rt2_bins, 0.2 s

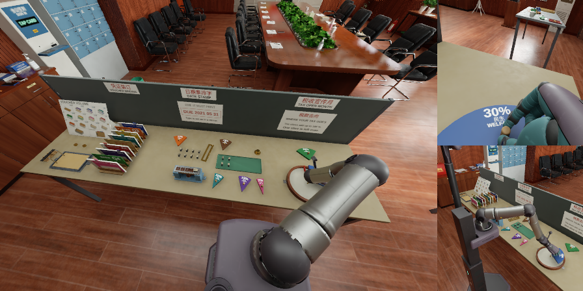R 548 -428 890, 45 -17 -88, -5 -99 16, 2, tips 15 35 124, 16 58 126, 6 45 63, -10 43 56, -22 42 51. Base. Head 8 51. Camera 18 162 1756, 62 9 -78, 14 -99 0

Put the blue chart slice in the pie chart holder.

0 128 129 120 126 126 129 255 128 128 128 128 128 128 128 128 128 128 128 128 128 128 128 128 128 128 128 128
